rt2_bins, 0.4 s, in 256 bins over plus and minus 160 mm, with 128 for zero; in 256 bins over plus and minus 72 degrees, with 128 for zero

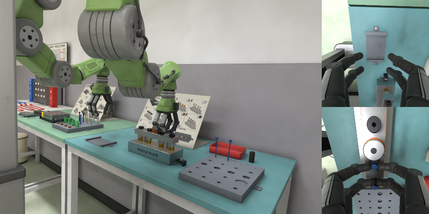R 495 -31 87, 0 0 -100, 100 0 0, 11, tips 18 -15 130, 18 13 130, -18 9 130, -18 -8 130. L 432 335 128, 0 0 -100, 100 0 0, 54, tips 18 35 147, 18 -35 147, -18 -35 147, -18 35 146. Base. Camera -197 -546 299, 78 62 -12, 63 -78 6

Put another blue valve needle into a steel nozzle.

0 128 128 142 128 128 128 218 128 129 128 128 129 128 128 130 128 128 124 128 128 128 128 128 128 128 144 128 128 128 128 128 128 128 128 128 128 128 128 128 128 128
